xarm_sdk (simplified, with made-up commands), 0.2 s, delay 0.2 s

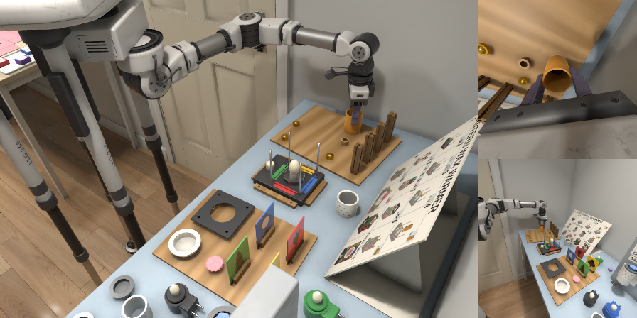R 825 112 66, 0 -1 -100, 2 100 -1, 49. Base. Camera 647 -860 754, -15 73 -66, 99 13 -8
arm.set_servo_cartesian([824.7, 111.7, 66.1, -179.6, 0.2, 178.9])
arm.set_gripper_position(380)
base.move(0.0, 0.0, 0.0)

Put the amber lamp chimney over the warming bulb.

arm.set_servo_cartesian([815.5, 99.4, 106.8, -179.6, 0.2, 178.9])
arm.set_gripper_position(303)
base.move(0.0, 0.1, 0.0)
